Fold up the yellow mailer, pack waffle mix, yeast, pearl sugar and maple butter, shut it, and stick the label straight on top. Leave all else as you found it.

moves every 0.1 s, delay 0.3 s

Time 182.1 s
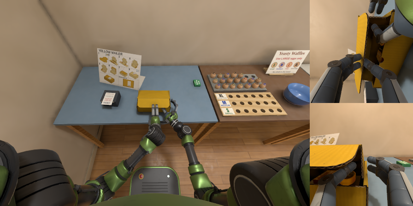C556 R527668368493483598600493506027t500478644i512522646m488522646e558657231 L502660352497501600500600499000t500509646i512492646m488493647e442657238

R509498454
R523495452497499501500
R545489468489496502500
R557483495480493503500
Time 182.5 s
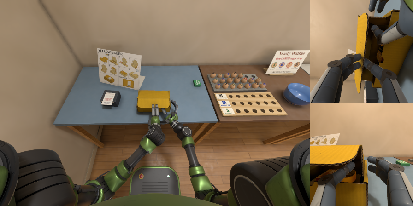C556 R527668363493483598600493506029t500476646i512523646m488522646e559655224 L502660352497501600500600499000t500509646i512492646m488493647e442657238

R553477530471491504500
R538474556463489504500
R520473572458489505500
R499476575454488505500
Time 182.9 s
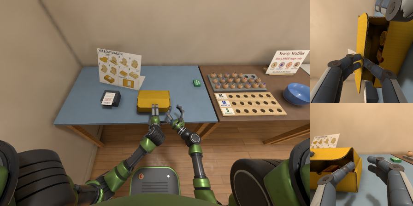C556 R537665354489491599599495510029t500476646i512523646m488522646e555653216 L501660352497501600500600499000t500509646i512492646m488493647e442657238

R473483568452487506500
R450490560451487506500
R434496554452486506500
R426498550454487506500
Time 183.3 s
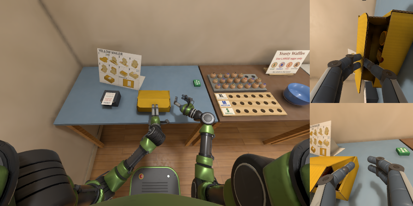C556 R545658373475530592597507523029t500476646i512523646m488522646e557658243 L501660352497501600500600499000t500509646i512492646m488493647e442657238

R424499549458487506500
R424505546464489505500
R429517541473491504500
R438531532481494503500
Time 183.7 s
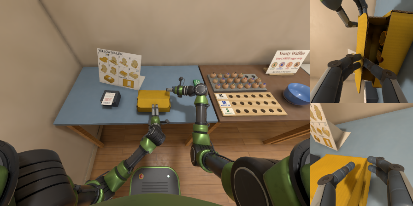C556 R528657391460568562592528529029t500476646i512523646m488522646e560650280 L501660352497501600500600499000t500509646i512492646m488493647e442657238

R453542521
R470542509
R484532498
R493519490
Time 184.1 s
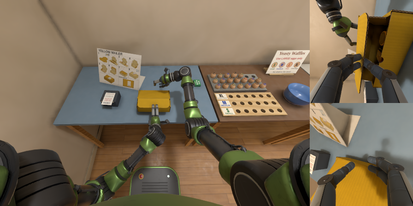C556 R505662404452582531587541527029t500476646i512523646m488522646e553633306 L502660352497501600500600499000t500509646i512492646m488493647e442657237

R498508486
R500503486 L499500501500501500500
R500501488 L497501507501503500500t500491496i500505499
R500501489 L496501512503505500500
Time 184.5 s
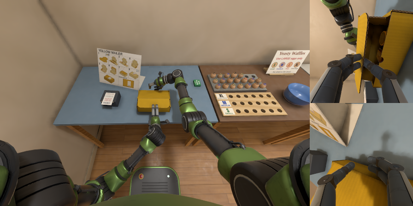C556 R497673405451583526586543526029t500476646i512523646m488522646e550630309 L502660351497501600500600499000t500509646i512492646m488493647e442657237

R500501490m500499500 L497503514504504500500
R499501491499501500500 L498504514505502499500
Rm500497500 L500505514504501500500
R500502493 L500506515t500489495i500507498m500509497
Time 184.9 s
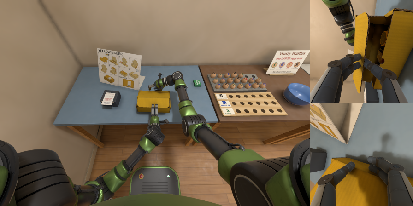C556 R497673402451583527586543527031t500476646i512523646m488525647e550633306 L501660353500499600500600501001t500510646i512492646m488492647e441657236

Rm500495500 L500507516
Rm500494499 L500507515499500500500
R500502494m500493499
Rm500493499
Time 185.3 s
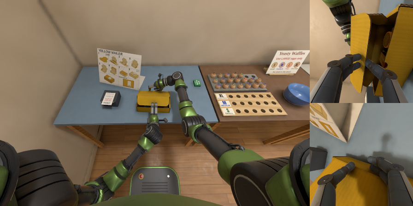C556 R497673402451583527586543528032t500476646i512523646m488527647e550633306 L501661357502494600500600506006t500514648i512491646m488492647e442657237

Rm500492499 Lt500486494i500507498m500509497
Lt500487495i500506499m500508498
Rm500492498
Rm500491498
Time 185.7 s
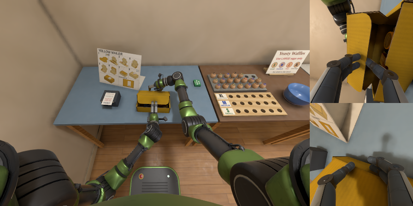C556 R497673402450583527586543528031t500476646i512523646m488526647e550633306 L501662359502492600500600508010t500517648i512490647m488490647e443657238

hold
Rm500492498
Li500507497m500508497
Lt500496498i500505498
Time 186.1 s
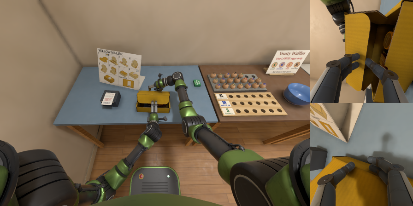C556 R497673401450583527586543528031t500476646i512523646m488524647e550633305 L501662360502493600500600507012t500516648i512487648m488488649e443657238

Rm500496499 Li500505498m500505498
Rm500497500 L499500500495500500500i500503499
L495502499482502499500t500504500i500497500m500497500
Rm500498500 L494503497470503496500t500513502i500488501m500487501
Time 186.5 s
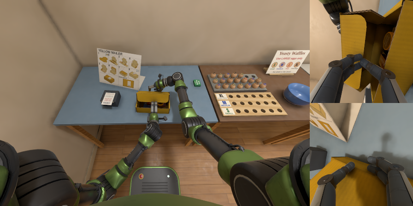C556 R497674401451583527586543526029t500476646i512523646m488520646e550634304 L500663360502495600500600505000t500505644i512494646m488496646e443657238

Rm500499500 L496502497464502491500t500517502i500484501m500482501
L501500498464499487500t500514501i500485500m500483500
Rm500501500 L504498498466496485500i500489500m500487500
L504497498469495486500i500492501m500491500
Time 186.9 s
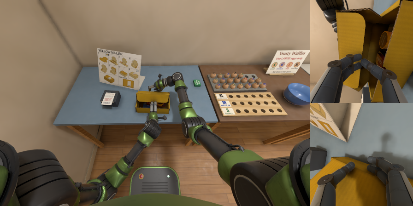C556 R497674401451583527587543526028t500476646i512523646m488520646e550634304 L499664360503514599502599486007t500513645i512488646m488489646e446657241

Rm500501500 L504497498474495488500i500494501
R500497499500501500500m500501500 L503496497479495491500m500498500
R500488502500502500500m500502500 L502497495485496494500m500503500
R499477501500503500500 L501498494489497496500i500499501m500505500
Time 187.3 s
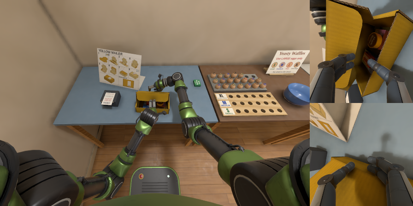C556 R497674400451583527587543526029t500476646i512523646m488521646e550634304 L500665359504547588517587453032t500523645i512476646m488474646e453657252

R498465492500503500500
R498460479500503500500 Li500501501
R497459467 Li500502501
R497464460
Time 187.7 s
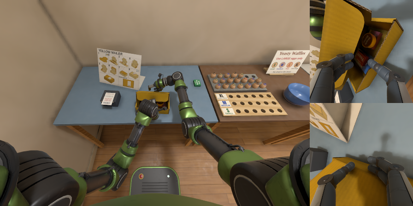C556 R497671401451583527587543525030t500476646i512523646m488522646e550634304 L500665357504559580525577442032t500524645i512474646m488475646e455656256

R498475461 Li500502500
R498486467 Li500502500
R499494478
hold
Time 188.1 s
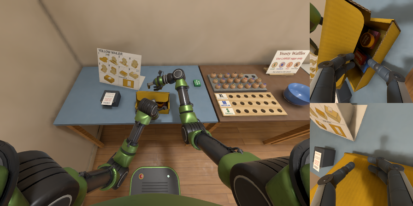C556 R496658392452583529588543522030t500476646i512523646m488523646e550641295 L500665357504562579526575440030t500524645i512476647m488478646e455656257

hold
Li500496502
Li500494502
hold
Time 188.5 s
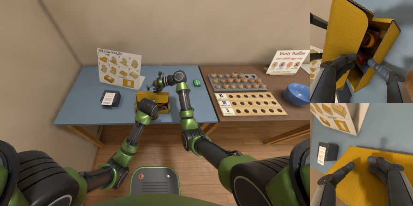C556 R496655385452583529588543522030t500476646i512523646m488523646e550643292 L500665357504562579526575439027t500524645i512481646m488478646e455656257

Rm500500501 L500500499t500506500i500486502m500494500
R498503495 L500504496499499499500t500507500i500482501m500492500
R497505493 L500508494498498498500t500506500i500481501
R497507491 L500511494497498497500i500484501
R498509491 L500513496497497497500i500487501
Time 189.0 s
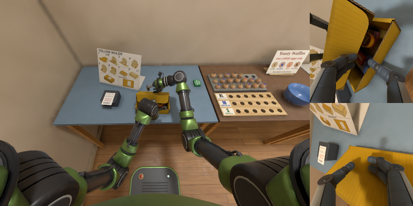C556 R496655385452583529588543523030t500476646i512523646m488523647e550644291 L500665357504562578526575439033t500527645i512478646m488475646e455656256

R498510492 L500513497497497497500i500489501
R499510492m500499499 L500513498497497497500
R498510492 L500511497497497496500
R498511492 L500509497497496496500
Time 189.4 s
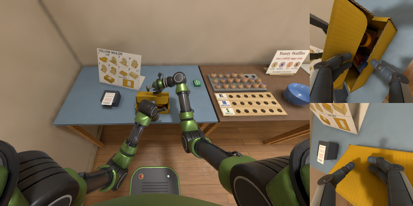C556 R496656383452583529588542523030t500476646i512523646m488523647e550645289 L500669355504564577529573438044t500531645i512469646m488470646e454656255

R498511493 L500507495497496496500i500492501
R499511494 L500506494497497497500i500493502
R499509495m500502501 L500503495498498498500
hold
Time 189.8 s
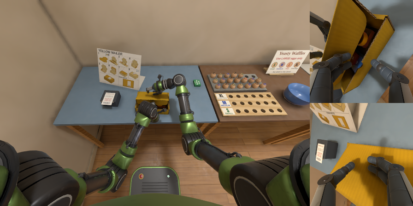C556 R495658382452583529588542523029t500476646i512523646m488522646e550646288 L501672354504566575533570437045t500531645i512468646m488470646e453656254

Rm500503502 Li500493501
Rm500504502 Li500494501
hold
Rm500505503
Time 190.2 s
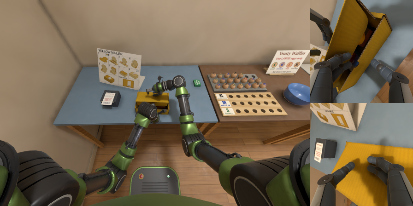C556 R495660381452583529588542523029t500476646i512523646m488521645e550646287 L501674353504568573537567436045t500531645i512468647m488470646e453657253

hold
R498506496m500506503 L500498499t500495500i500503500m500505500
R497510493 L500498495i500505499
R495514490m500506502 L500496489t500495500i500506499
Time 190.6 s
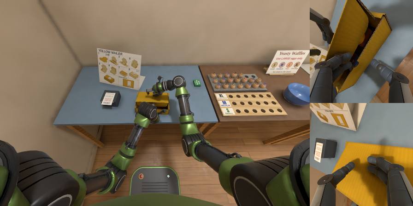C556 R496660381452583529588542523029t500476646i512523646m488521646e550646287 L501674352504568573537567436044t500531645i512469647m488470646e453657253

R496517490499499500500 L499495481t500496500i500502500m500504500
R497518491m500505501 L499492472m500502500
R498516494 L498489463t500494498i500502500m500504499
R499515496 L494487461t500492498i500506499m500506499
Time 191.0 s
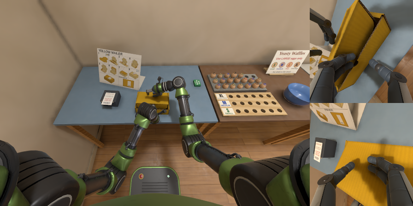C556 R495661380452583529588542523030t500476646i512523646m488523647e550647285 L501674351504568573537567436033t500526645i512479645m488474646e453657252

R499514497m500503500 L482489474501501501500t500501501i500499501m500501501
R499513498m500502500 L466494490502502502500i500497501m500499501
R499510499 L448498504505503504500t500504501
R499509499 L434500512507504506500
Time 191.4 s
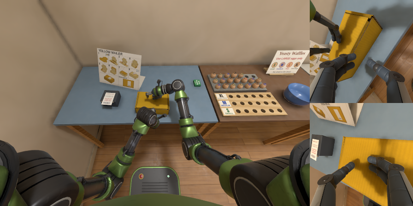C556 R494666378452583528588542523031t500476646i512523646m488525647e550648283 L500671342504568573537567436023t500520644i512481646m488479646e449657246

R499508499 L426501514509505508500
L423501515510506509500
Rm500505503 L422502515511506510500
Rm500506503 L422502515512507511500
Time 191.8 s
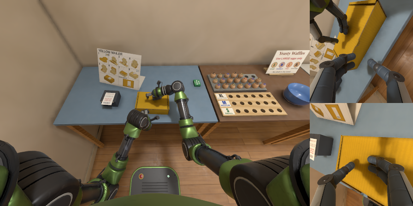C556 R494668378452583529588542523029t500476646i512523646m488522645e550648283 L484669342504564576532572438028t500523645i512478647m488478647e444657237

L422502515512507511500
Rm500507504 L421502515512507511500
Rm500508504 L421501516512507511500
R498501499 L421502516511506511500
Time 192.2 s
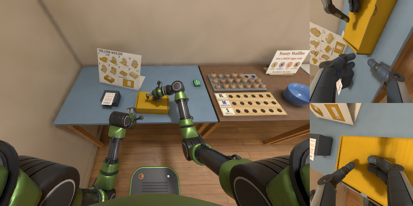C556 R495668378453583529588542523029t500476646i512523646m488521645e550648283 L460670347504555583520581445028t500523645i512478647m488478647e446657230

R500487500499501501500m500509504 L421501516511505510500
R507472505496504501500m500509503 L424502516509505509500
R524459518492509501500m500508502 L432501514508504507500
R540455528489513501500m500499499 L446500510
